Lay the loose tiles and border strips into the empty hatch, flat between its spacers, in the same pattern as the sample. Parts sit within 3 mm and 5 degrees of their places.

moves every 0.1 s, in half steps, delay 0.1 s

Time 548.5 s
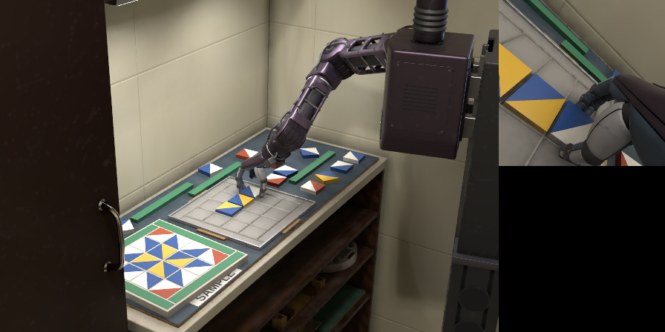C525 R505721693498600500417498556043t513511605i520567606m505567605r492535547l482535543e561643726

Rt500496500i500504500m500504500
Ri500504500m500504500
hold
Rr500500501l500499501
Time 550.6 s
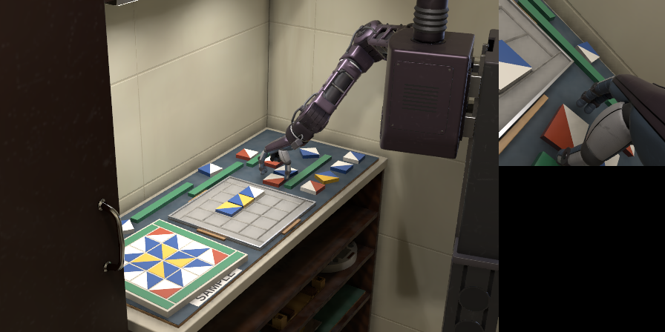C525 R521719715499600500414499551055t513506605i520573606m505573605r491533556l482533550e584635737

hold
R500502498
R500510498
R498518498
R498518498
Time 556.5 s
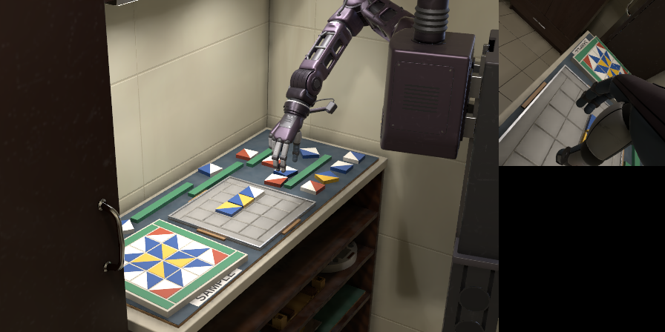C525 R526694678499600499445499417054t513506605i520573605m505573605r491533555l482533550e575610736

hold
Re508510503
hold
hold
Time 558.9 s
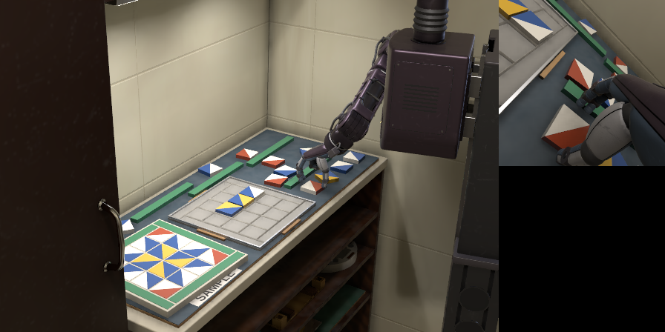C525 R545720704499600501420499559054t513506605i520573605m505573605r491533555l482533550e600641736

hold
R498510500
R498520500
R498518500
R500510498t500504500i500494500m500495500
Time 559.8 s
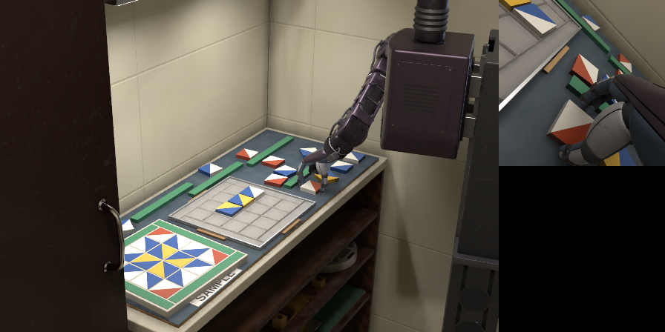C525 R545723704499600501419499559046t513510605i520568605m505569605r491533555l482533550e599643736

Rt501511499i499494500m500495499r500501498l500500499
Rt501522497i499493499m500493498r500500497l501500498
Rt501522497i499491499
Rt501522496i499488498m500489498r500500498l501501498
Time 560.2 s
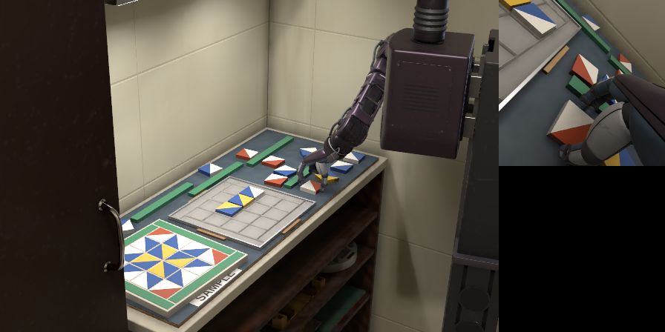C525 R545723705499600501419499559043t513511605i520567605m505567605r492534553l482533548e599643736

Ri499487498r500500498l501500498e512506498
Rr500500498e525516494
Ri499488498r500500498l500500498e531518493
Re532520491
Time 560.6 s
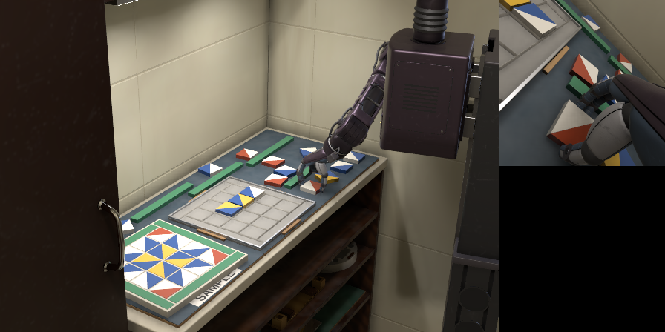C525 R545723705499600501419499559043t513511605i520566605m506567605r492534551l483533546e601644735

Rr500500498l500500498e532520491
Re532520489
Re530520488
Rt502522495r500501498l500501499e530522486
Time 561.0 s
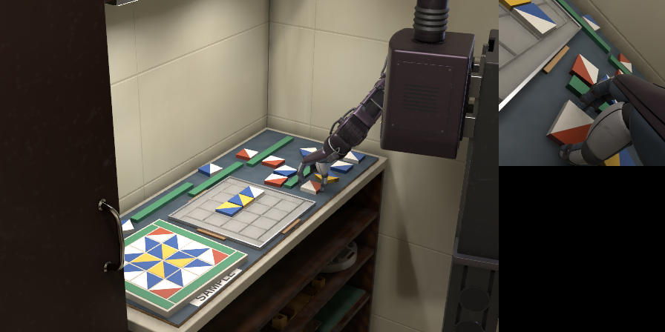C525 R545723705499600501419499559043t513511605i520566605m506566605r492533549l482533544e607648733

Re531524484
Re533524483
Re533526479
R500494498t502521496r500501499l500501499e529520482
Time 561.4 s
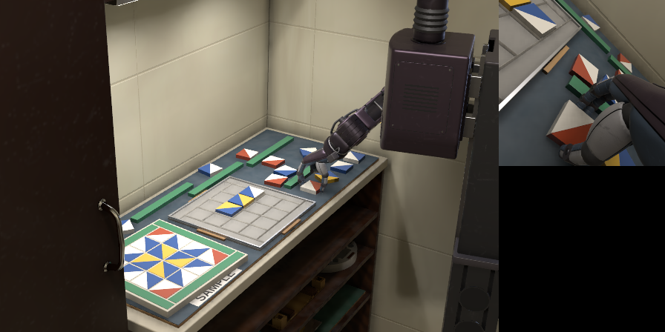C525 R545723705499600501419499559043t513511604i520566605m506566605r492534548l482534543e613653730

R500478498
R492466497502494500500
R476462496502480500500t502520497i499490499m499491498r499501500
R456464494500462500500
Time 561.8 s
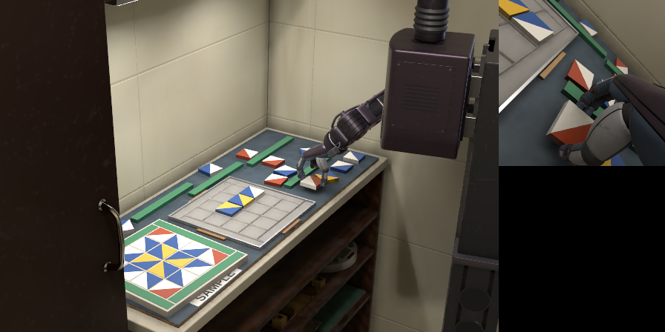C525 R544718704499600501418499557043t513511604i520566605m506566605r492535547l482535542e617654729

R432468492500440500500t501519497
R415476489498424500500
R409486488498416500500
R407494488500414500500
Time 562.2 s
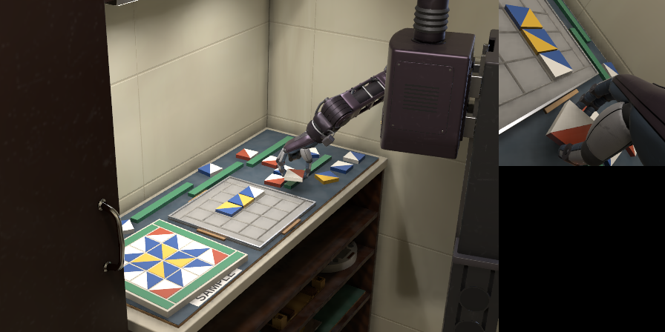C525 R531713703500600500401499517043t513511604i520566605m505566605r491536547l482535542e611650732

R404498490500414500500t501520497
R404498490500416500500
R402498490498414500500
R408498490498418502500t501521496i500489498
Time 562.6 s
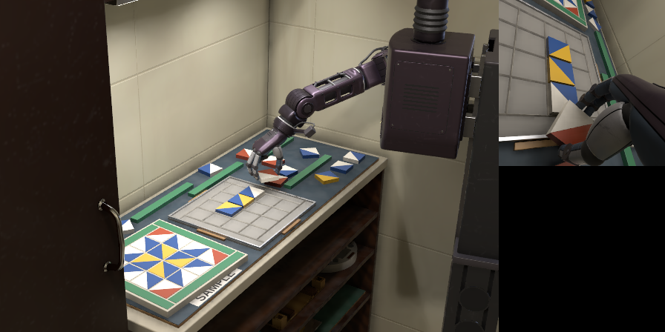C525 R512713702500600500409500459043t513511605i520566605m505566605r491536547l482535542e595650733

R421502490498428502500
R437508489500440502500
R457510490500458502500
R473512492500474502500
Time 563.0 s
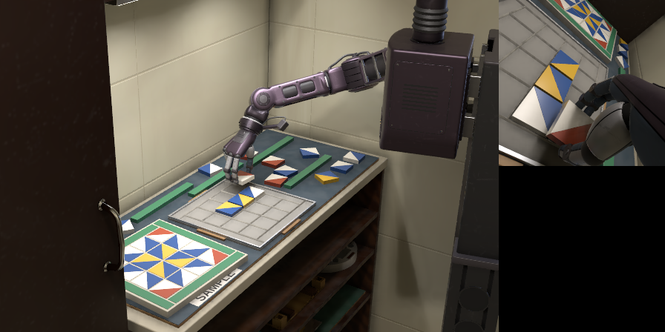C525 R497714700500600499437499422043t513511605i521566605m505566605r491536547l482535542e575653727

R486518496500486502500
R496520497502494500500
hold
hold
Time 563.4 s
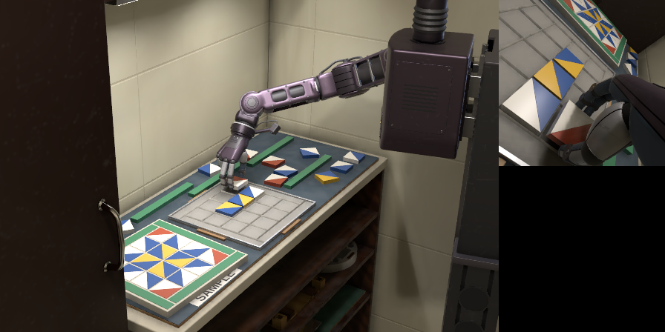C525 R494718700500600499445499417043t513511605i521566605m505566605r491536547l482535542e568656723

R500500498
hold
hold
R501504496500500502500
R501510496499502504500
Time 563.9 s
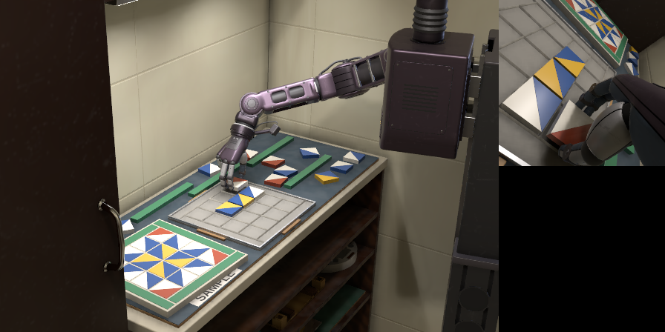C525 R494718700499600499445499417043t513511605i521566605m505566605r491536547l482535542e568656723

R501514496
R500512498
R500506498
R500502498t501516498i499492499m500493499
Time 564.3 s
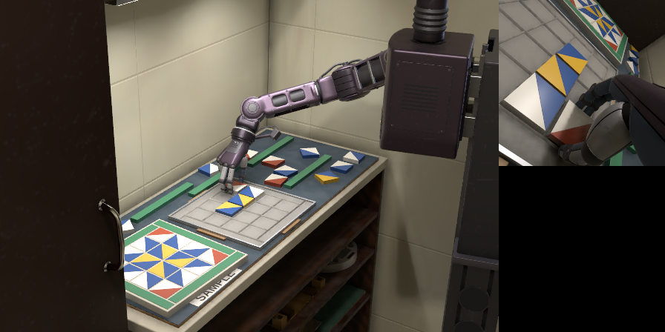C525 R494721700498600499444498417043t513511605i521566605m505566605r491536547l482535542e568658722

Rt500505500i500497500m500498500
Rt500499500i500501500m500501500
Rt500497500i500503500m500503500
Rt500496500i500505500m500505500
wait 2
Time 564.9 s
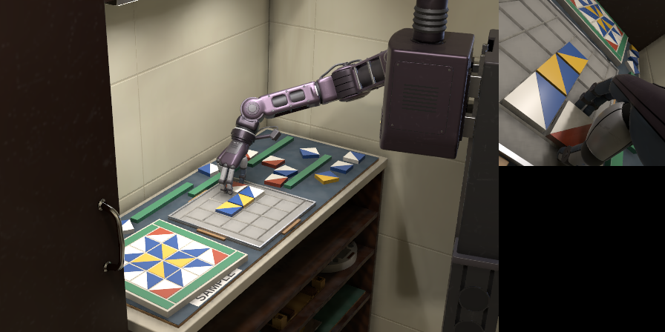C525 R494721700498600499444498417049t513507605i521569605m505569605r491536547l482535542e568658722

Rr500500503l500499503
R500496498t500501500r500499503
R500482498i499500500r500498506l501498505
R502466500500502500500t500505500i499494500m500494500r501498506l501499506
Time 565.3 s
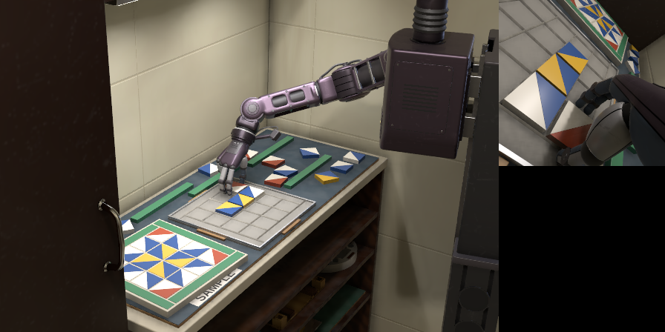C525 R494721700498600499444498417053t513506605i521571605m505572605r491535549l481534545e568658722

R510460518500514500500t500511500i499489500m500488500
R518464541500530500500t500511500
R532474573500552500500t500505500i500495500m500494500
R540484597500570500500t500503500i500498500m500498500e580464544
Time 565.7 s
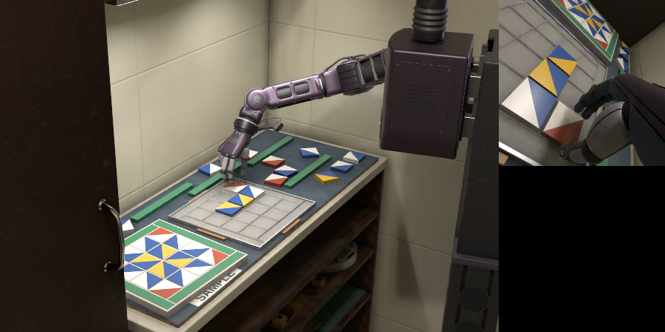C525 R495714704498600499436498423035t513514605i520562606m505562606r492533555l482533550e573654726

R546492610500580500500t500502499i500497499m500498499l500500499
R546496612500582500500t501509498i500494499m500495498r499501499l500500498
R546498612500582500500t500502500i501500500m499500500r499500500l500499500
R546500612500582500500i500502501m500502501
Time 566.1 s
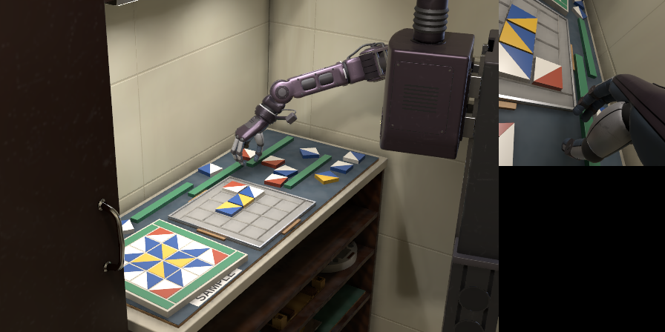C525 R504712725498600500406498465027t513519604i520558605m505559605r492534555l482533550e588647734

R546500612498582500500r500500501l500500501
R544498612500582500500i500501500
R538504601500574500500t500499500
R532510586500562500500
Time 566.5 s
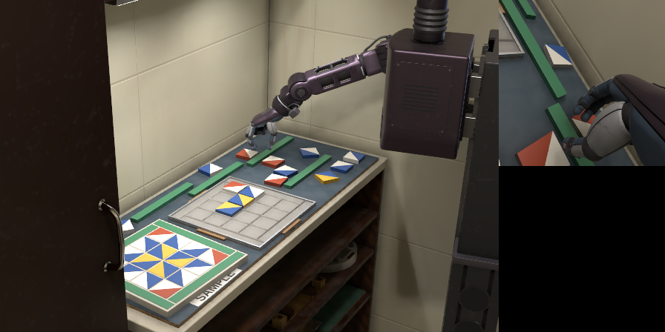C525 R514712748499600500402498521029t513519605i520560606m505560606r491534555l482533550e598643736

R523516560500544500500
R517520537502530498500
R509526520502516498500
R503530508500508500500
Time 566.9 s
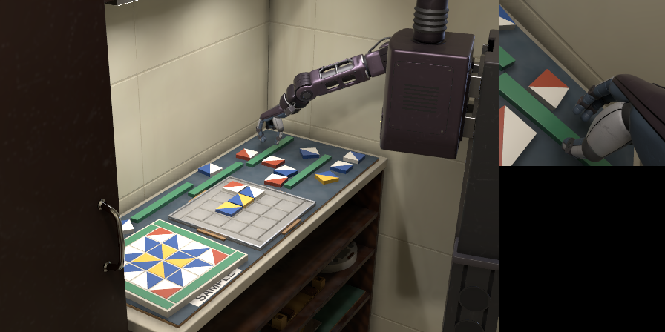C525 R519715761499600500415499552029t513518605i520560605m505560606r491534556l482533550e600645735

R502522500500504500500
R500508498
hold
hold
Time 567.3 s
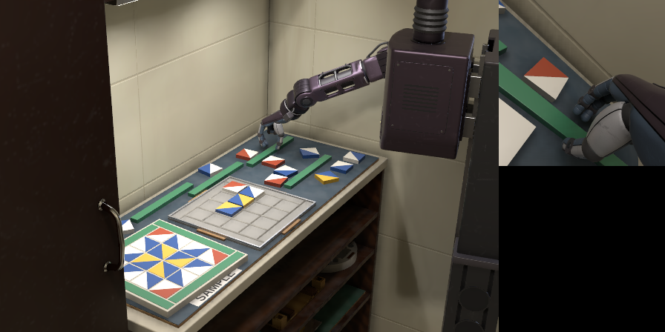C525 R520720763499600501417499556029t513518605i520560605m505560606r491534556l482533550e599647734

hold
R498510498
R498518498
R498518498
Rt500505500i500495500m500494500
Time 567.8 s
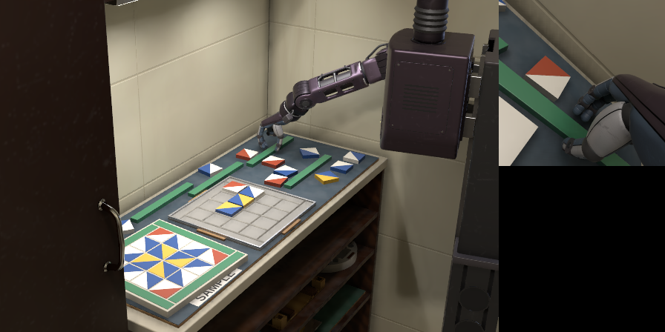C525 R519721763499600501417499556029t513518605i520560605m505560606r491534556l482533550e598648734

R500504498
Rt500505500i500495500m500494500
Rt500501500i500499500m500499500
Rt500505499i499499500m500498499r500500499l500500499
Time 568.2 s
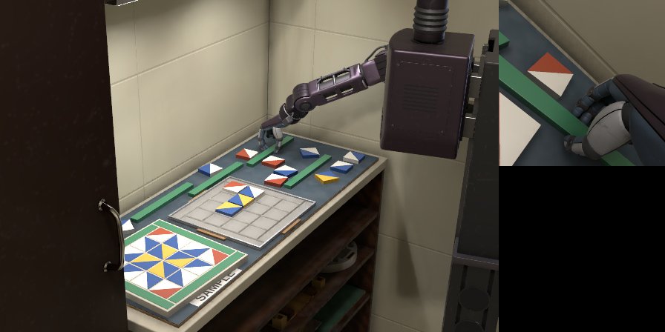C525 R519723763499600501417499556021t513522605i520555605m505555606r491534556l482533550e597649734

Rt501510497i499497499m500496498r500500498l500500498
R498496498t501514496i499495498m500494497r500500497l501500498
R500482498t501512496l501500498
R499466494500498500500t501512496i500493498m499493497r500500498l501501498
R499458478502486502500t500512497r500500498
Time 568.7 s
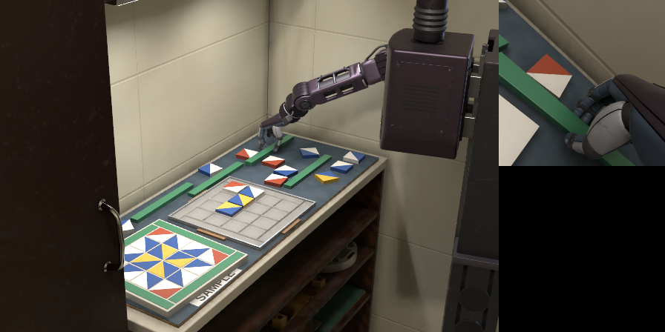C525 R519721763499600501417499555018t513524604i519555605m506554605r492534553l482533548e597649734

R499458455503470505500r500500498l500500498
R495460422503446507500r500500498l500500498
R493462396503428508500
R493474384500420512500i499495499r500500498l500500498
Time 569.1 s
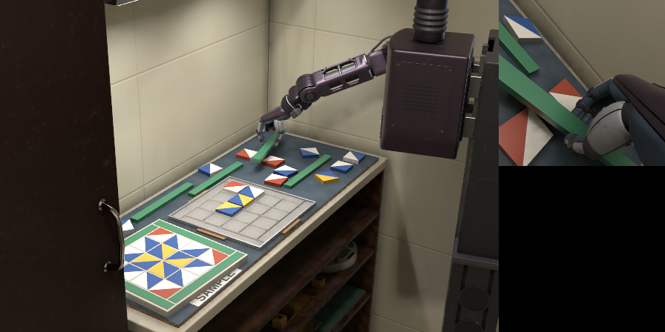C525 R518713752495600502405495531018t512524604i520554605m505554605r492534550l482534546e602643736

R495488382498418512500
R493498384498418512500
R491500385496418512500t502513496i499494498r500501499l500501499
R489498385494418511500
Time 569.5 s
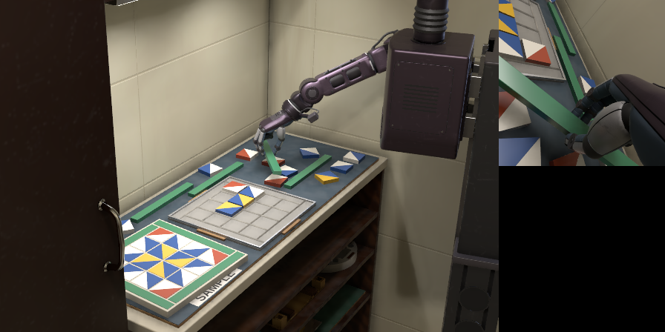C525 R516711729488599497404487476018t512524604i520554605m505554605r492533549l482534544e603640737

R491498383492418511500
R492502392493424509500
R491508408491436507500t501512497r500501499l500501499e454540481
R492512432493452505500
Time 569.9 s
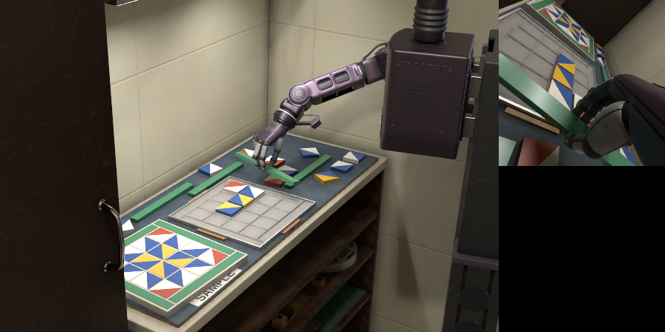C525 R514711708485598486430480431017t513524604i520554605m505554605r492534548l482535543e597648734

R496514457495468503500
R500520476498482502500
R500524486
R501516492500498500500
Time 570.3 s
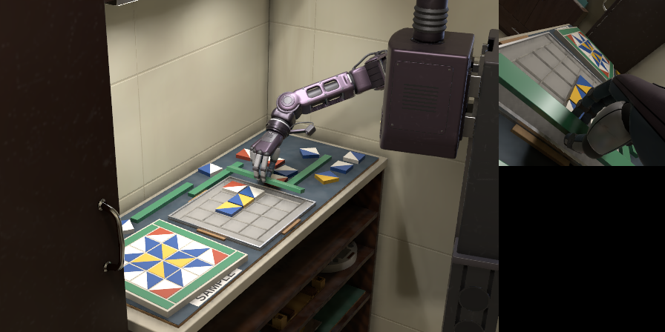C525 R513715700487597480446476419018t513524604i520554605m505554605r492535547l481536543e591653731

R501506496
hold
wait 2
R500498500500498498500
R500500500500496498500
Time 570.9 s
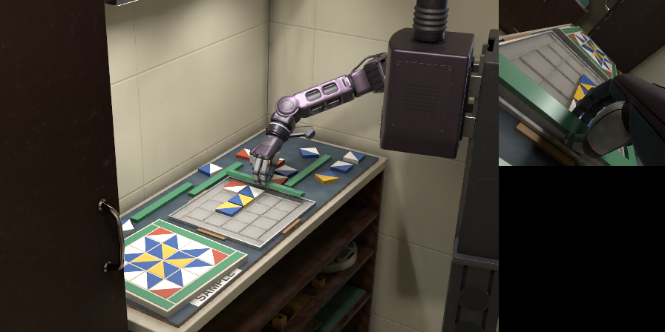C525 R513717699487597480446476419018t513524604i520554605m505554605r492535547l481536543e590655730

R498508500
R500516498
R500516498t500513496m500494498r500501499
R500508498
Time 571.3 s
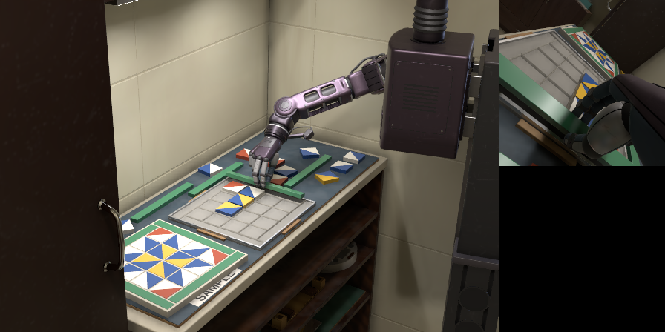C525 R513719699488597480448477418018t513524604i520554605m505554605r492535547l481536543e589656730

R500502498
R500502498t500510498i499496499m500496499
Rt500503500i500498500m500498500
Rt500499500i500501500m500501500
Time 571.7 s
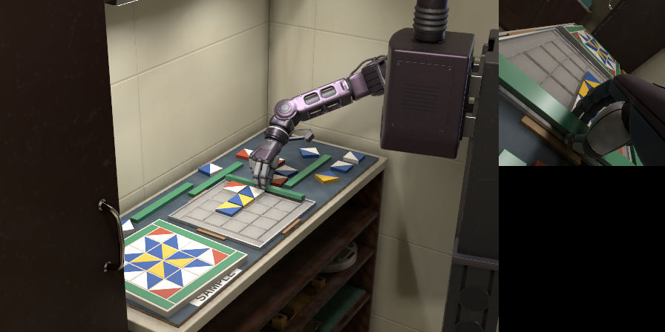C525 R513720700488597480447477418018t513524604i520554605m505554605r492536547l481536542e589656729

Rt500496500i500503500m500503499
hold
R500502498
Rt500497500
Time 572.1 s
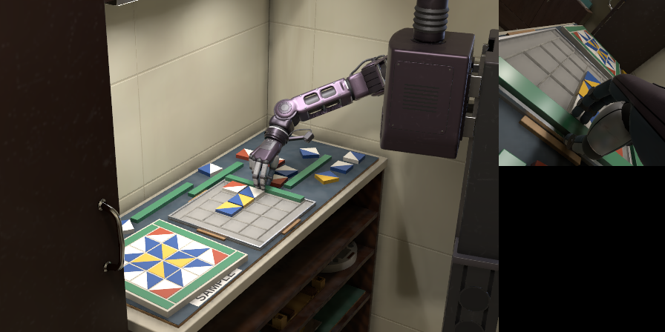C525 R513720700488597480447477418022t513523604i520557605m505557605r492536547l481536542e589656729

Rt500497500
R500498498t500495500i500504500m500504500r500499501l500500501
R500484498i500505500m500504501r500499503l501497502
R500468502t500495500i500507500m500507501r500497504l500499503
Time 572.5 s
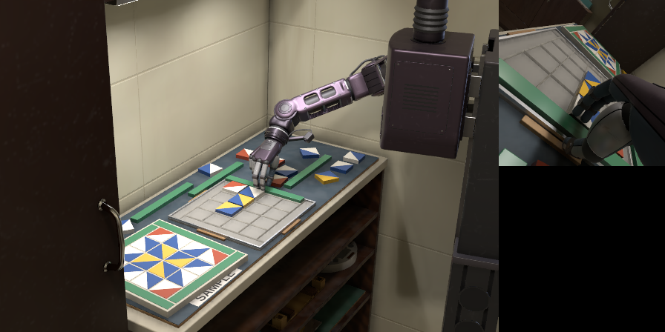C525 R513720700488597480447477418029t513518604i520559605m505559605r492536547l481535543e589656729

R503460521502500498500t500495500i500506500m500506500r500499505l501498505
R508464544507500497500t500495500i500505500m500506500
R513478579511502494500t500493500i500506500m500507500r500500502l500500502
R514490607513504492500t500495500r500500502l500500501
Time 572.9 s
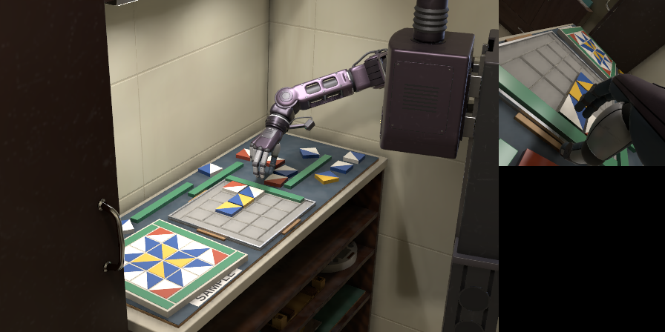C525 R514713706489598483447480418042t512512604i520566605m505567605r492534552l482533548e590652732

R516496622514504490500t500494500i500506500m500506500l500500501e495476509
R518500622516504490500r500500502
R516504610516504490500m500502500l500500501
R513510589513502492500r500500502l500500501
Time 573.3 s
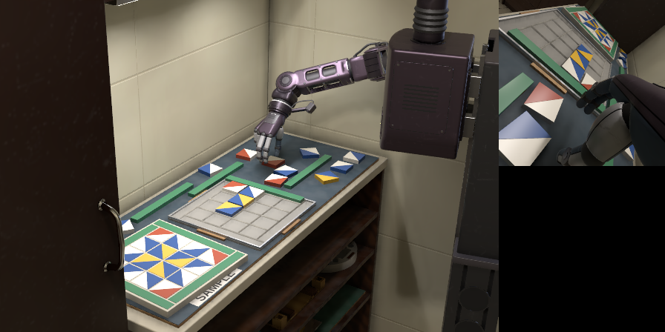C525 R518713731495600493444491418054t512506604i520573605m505573605r492534554l482533549e589648733

R511514562509502495500
R506520539507502497500
R503526521
R501530510504500499500
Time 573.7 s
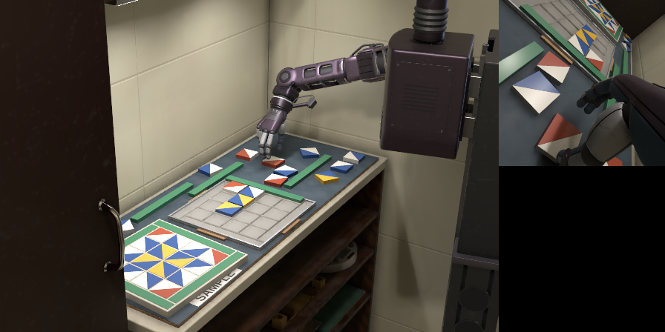C525 R520716743499600498442497418055t512505604i520573605m505573605r492534556l482533550e585649732

R502520502
hold
hold
hold
hold
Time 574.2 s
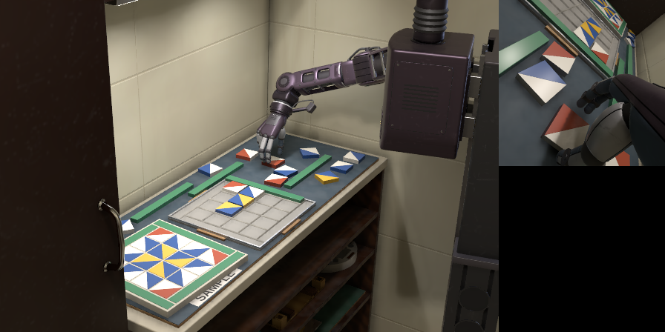C525 R520719744499600499443499418055t512505604i520573605m505573605r492534556l482533550e582651731

R499510496
R499520496
R499520496
Rt500506500i500494500m500495500
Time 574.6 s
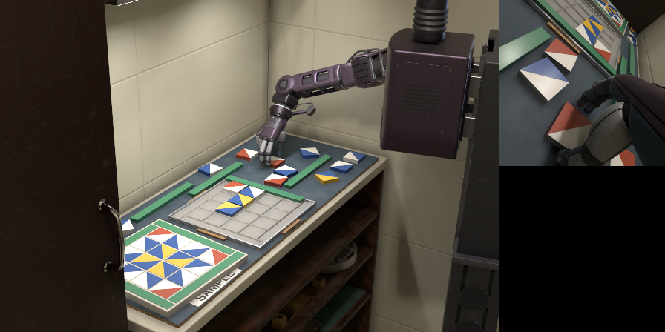C525 R520722744499600499442499418055t512505604i520573605m505573605r492534556l482533550e581652730

R500502498
Rt500506500m500495500
Rt500499500i500495500m500495500
Rt500504500i500498500m500498500r500500499
Rt501513499i500494500m500495499r500500498l500500499
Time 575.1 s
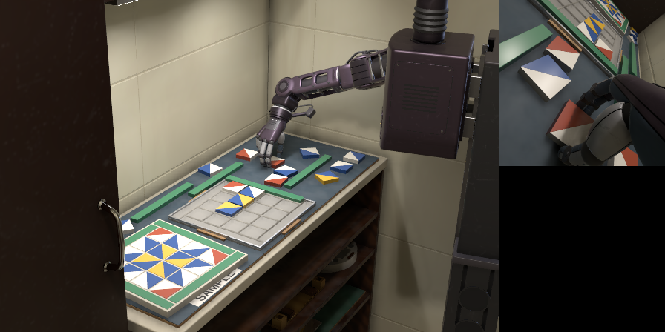C525 R520723744499600499442499418046t512508604i520567605m505567605r492534556l482533550e580653730

Rt502523497i499492499m500493498r500500497l501500498
Rt502523496i499491499m500492498
R501496496t502523495i499488498m500489497r500500498l501500498
R501482496r500500498l500500498
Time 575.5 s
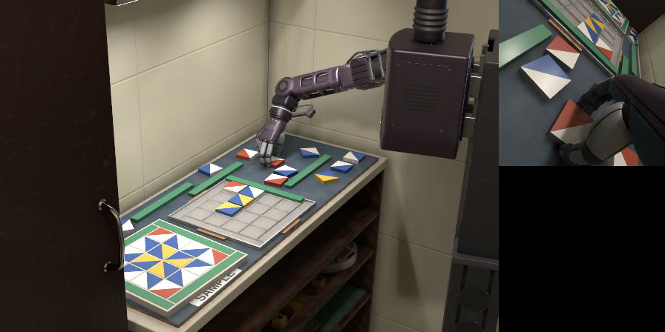C525 R520723744499600499442499418043t513512604i520567605m506567605r492534553l483533548e580653730

R501466494r500500498
R498460475t501522496r500500498l500500498
R493462448e532476517
R489466413r500500498l500501498e532476517
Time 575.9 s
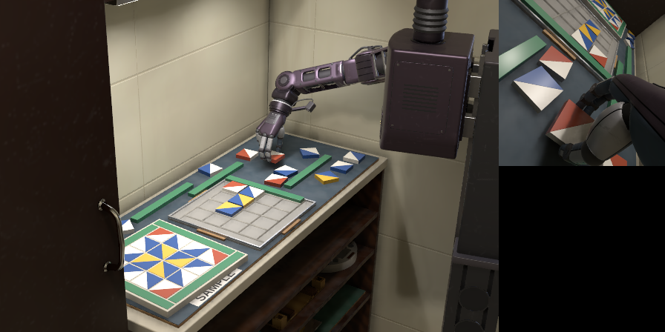C525 R520717741499600499442499418043t513511604i520567605m506567605r492534551l482533546e584650732

R485470385
R483482368t502521496i499489499m499491498r499500498
R481492366498498500500
R481498366t502520496r500501499l500501499
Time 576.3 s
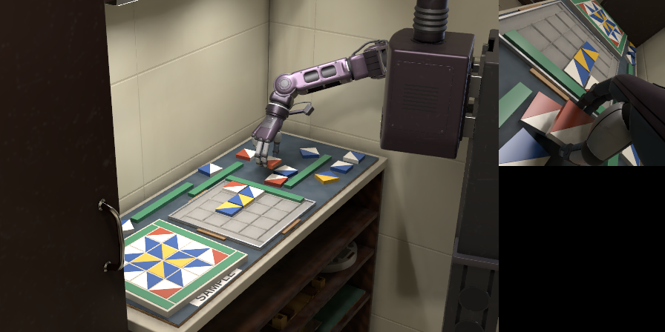C525 R516712718499600500443499418043t512511604i520567605m506567605r492534549l482534544e589647734

R481498368r500501499
R481498368e466516487
R481498368t502521496i499489498r500501499
R481500366500498500500
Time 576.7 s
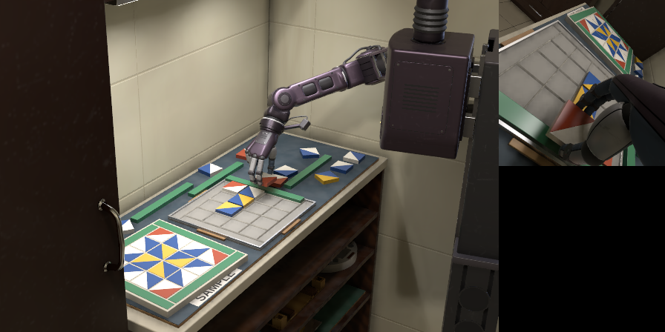C525 R512712692500600499443499418043t512511604i520567606m505567605r492535548l482535543e585650732

R483500366
R483498368
R483498370
R483502382500498502500
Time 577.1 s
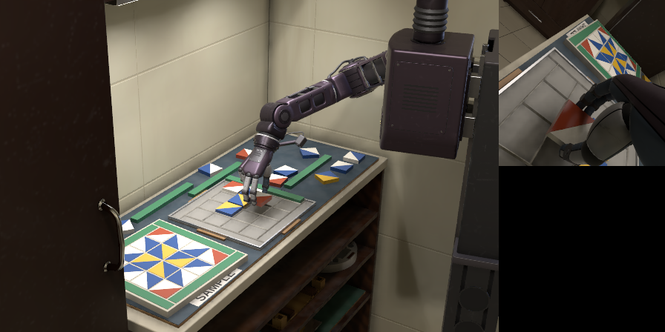C525 R508712666500600499444499417043t513511604i520567605m505567605r492535547l482535543e574656725

R487508399
R490514428
R495518455
R498522475
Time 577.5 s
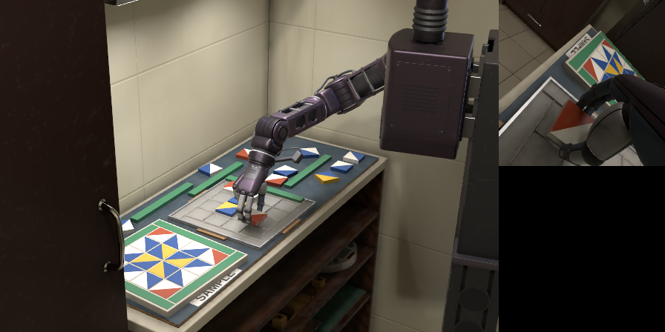C525 R505714648499600499445499417043t513511604i520567605m505567605r492535547l482535543e564663715

R500526488
R501518494
hold
hold
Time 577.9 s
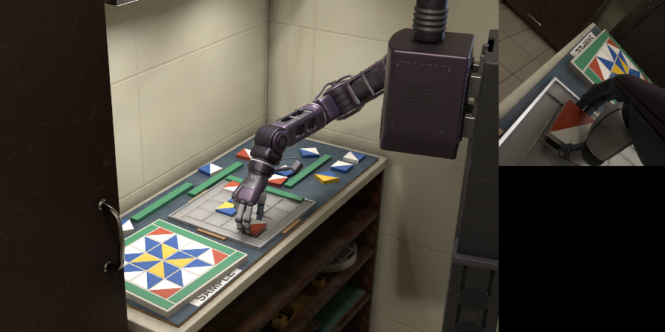C525 R505719646499600499445499417043t513511604i520567605m505567605r492535547l482535543e563666712

hold
R500504498498500498500
R500508500
R500510498
R500510498
